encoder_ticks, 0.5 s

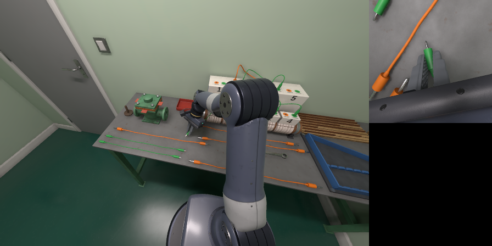R joints -22 41 79 18 72 53, 457 235 878, -27 21 -94, 61 79 0, 11. Torso joints 429. Base. Head 12 48. Camera 18 171 1453, 65 14 -74, 21 -98 0
1792,2510,2943,2252,2862,2646,11,429,0,0,2048,2185,2594

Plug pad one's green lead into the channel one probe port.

1778,2383,2908,2126,2951,2693,0,429,0,0,2048,2185,2594
